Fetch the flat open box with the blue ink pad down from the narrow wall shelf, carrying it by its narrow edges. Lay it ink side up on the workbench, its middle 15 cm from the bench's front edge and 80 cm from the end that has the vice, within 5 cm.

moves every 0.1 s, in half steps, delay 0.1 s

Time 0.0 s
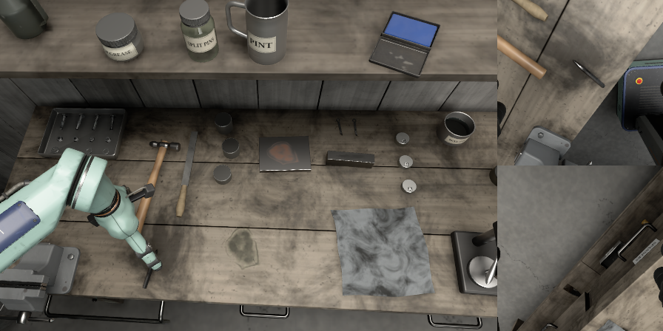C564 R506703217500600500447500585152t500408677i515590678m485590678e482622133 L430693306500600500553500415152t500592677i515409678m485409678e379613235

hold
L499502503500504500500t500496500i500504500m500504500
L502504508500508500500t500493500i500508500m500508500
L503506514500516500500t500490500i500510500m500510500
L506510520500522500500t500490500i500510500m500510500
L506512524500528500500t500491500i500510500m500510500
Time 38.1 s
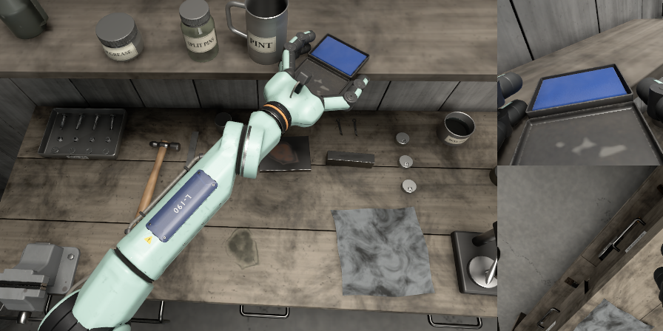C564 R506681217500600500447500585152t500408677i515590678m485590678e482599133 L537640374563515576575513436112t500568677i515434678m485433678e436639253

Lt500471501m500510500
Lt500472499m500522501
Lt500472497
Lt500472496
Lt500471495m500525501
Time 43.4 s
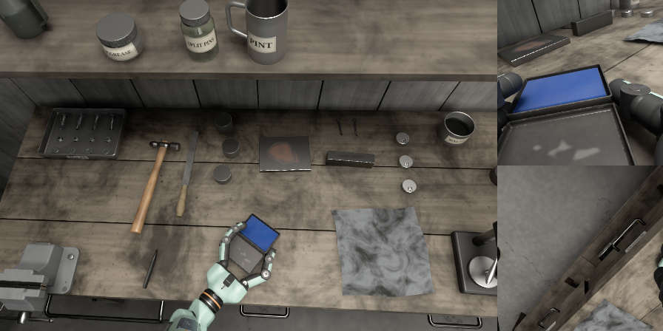C564 R506681218500600500447500585152t500408677i515590678m485590678e482599133 L496747309562518576575512436089t500539679i515434678m485421676e459649232

L500502500
L500506500
L500510500
L500512500
L500512500
L500510500
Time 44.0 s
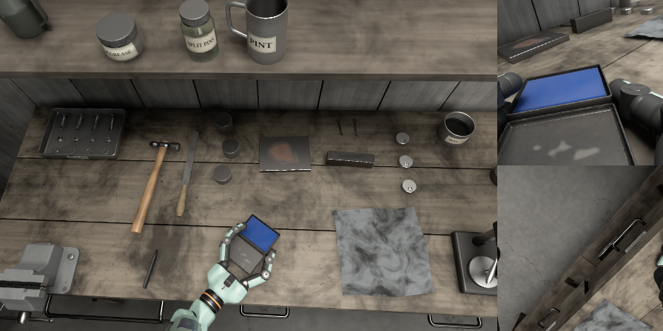C564 R506681218500600500447500585152t500408677i515590678m485590678e482599133 L496749309562518576575512435089t500539679i515434678m485421676e459651233

L500510500
L500510500
L500512500
L500498500
Lt500492497
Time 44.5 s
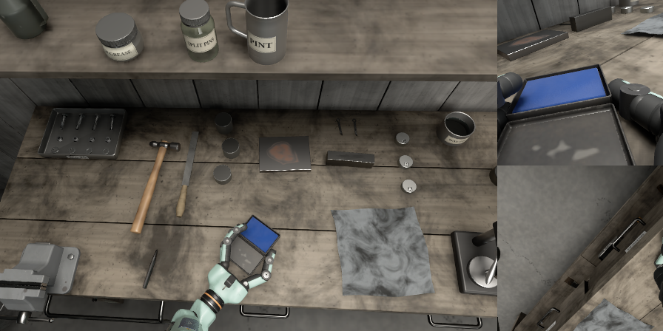C564 R506681217500600500447500585152t500408677i515590678m485590678e482599133 L496751309562518576575512435088t500538679i515434678m485420676e459653234

Lt500486494
L499500498t500483494
Lt500475493
Lt500471492
Lt500506500i500492501m500498502
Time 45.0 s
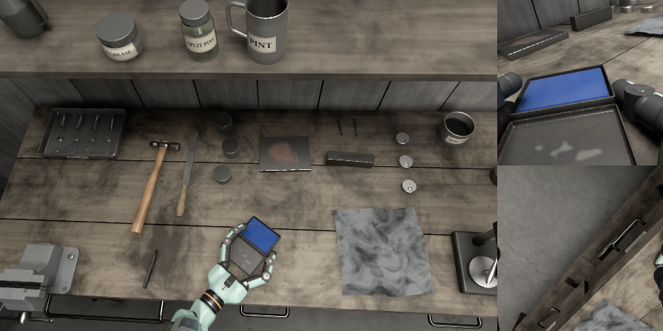C564 R506681218500600500447500585152t500408677i515590678m485590678e482599133 L496751309562518576575512435090t500541677i515434678m485423677e459652234

Lt500528499i500497502m500503504
Li500497502m500507505
Lt500528497i500496501m500502503
Lt500528494i500494500m500491499
Lt500528492i500493500m500486497
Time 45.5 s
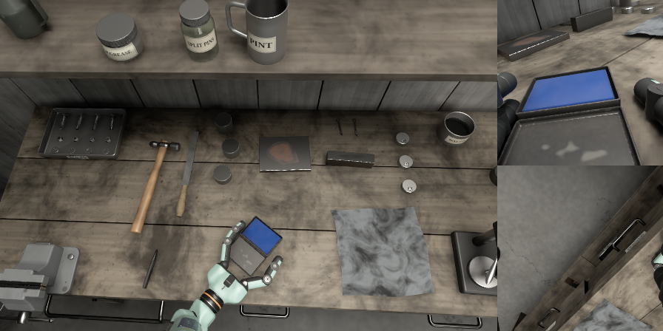C564 R506681217500600500447500585152t500408677i515590678m485590678e482599133 L496750309562518576576512436121t500569676i515426680m485424681e459652234

Li500493500m500486496
Lt500509499i500493500m500490497
Lt500493505i500492499
Lt500487507i500492498
Lt500480507
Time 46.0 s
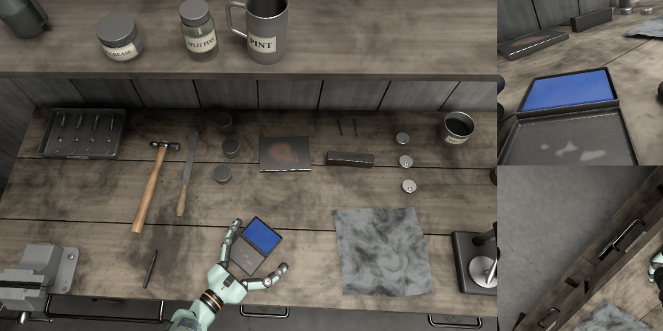C564 R506681217500600500447500585152t500408677i515590678m485590678e482599133 L496750308563518576575510435152t500586674i515414679m485407677e459652234

Lt500477506
hold
Lt500497502i500503500m500506501
L497496499t500528496i500499500m500502501
L496484497t500537492
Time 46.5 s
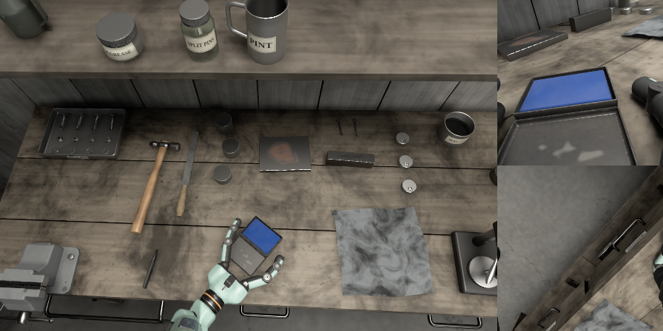C564 R506681217500600500447500585152t500408677i515590678m485590678e482599133 L496750308563518576575511435132t500566681i515412678m485411678e459652234

R500500500 L494466492t500533489
L490448485t500515493
L479436473t500497501e488438482
L471430463t500490505e485432476
R500500500 L467434459e481434478
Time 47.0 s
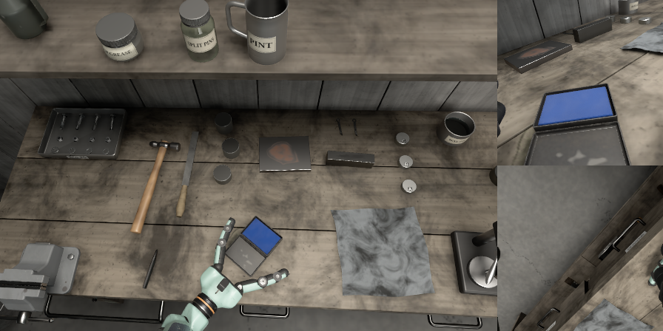C564 R506681217500600500447500585152t500408677i515590678m485590678e482599133 L493739304562518576575512435152t500599673i515409678m485409678e457642231

L468442461e479442482
L473454467t500498501
L479466473
L486482482
L494492494
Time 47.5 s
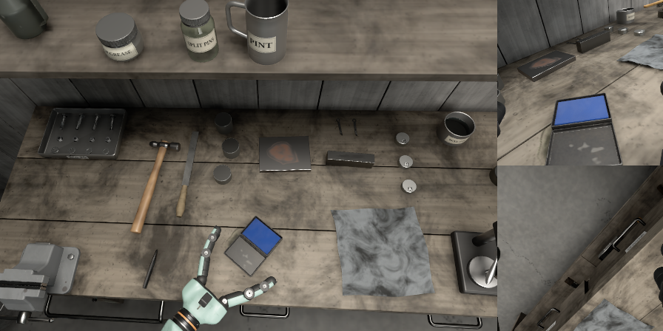C564 R506681217500600500447500585152t500408677i515590678m485590678e482599133 L485726295562519576575512436152t500592677i515409678m485409678e452627227

hold
hold
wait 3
L500502500
hold
hold
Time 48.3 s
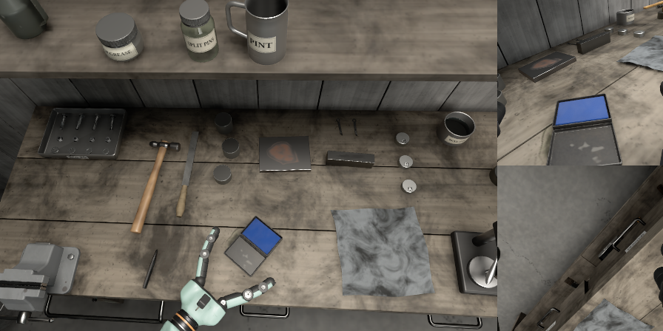C564 R506681217500600500447500585152t500408677i515590678m485590678e482599133 L485726295562518576575512435152t500592677i515409678m485409678e451626227

hold
hold
hold
hold
hold
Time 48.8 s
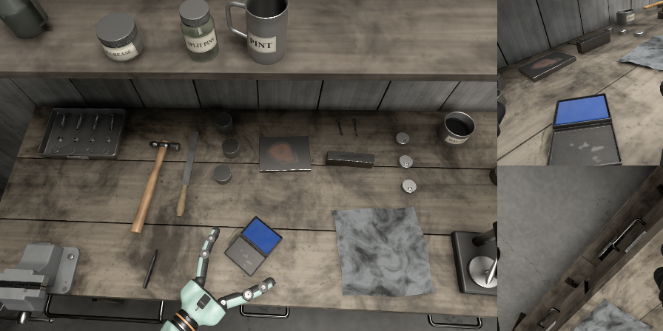C564 R506681218500600500447500585152t500408677i515590678m485590678e482599133 L485726295562518576575512435152t500592677i515409678m485409678e451626227

hold
hold
hold
hold
hold
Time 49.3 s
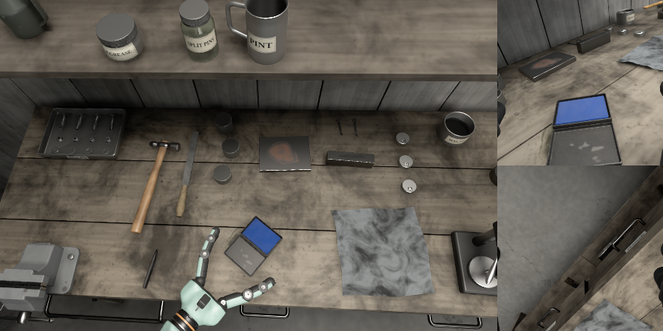C564 R506681218500600500447500585152t500408677i515590678m485590678e482599133 L485726295562518576575512435152t500592677i515409678m485409678e451626227

done
